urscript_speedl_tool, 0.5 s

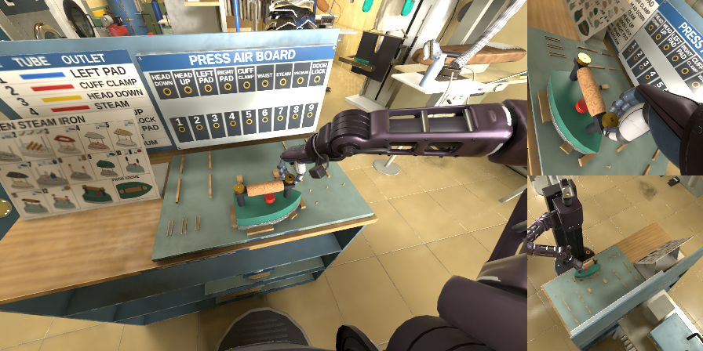R 72 352 322, 0 100 0, -74 0 68, 20, tips 11 23 104, 19 56 105, 4 54 105, -9 36 47, -18 35 43. Base. Head -6 47. Camera 519, 0 73 68, 100 0 0

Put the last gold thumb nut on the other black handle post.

speedl(in_tool([0.000, 0.001, 0.006, 0.01, 0.01, 1.07]), a=5)
rq_move(240)
set_thumb([0.003, 0.002, -0.002])
set_index([0.000, 0.000, 0.000])
set_middle([0.000, 0.000, 0.000])
set_ring([0.000, 0.000, 0.000])
set_little([0.000, 0.000, 0.000])
set_base([0.000, 0.000, 0.000])
set_head([0.00, 0.00])
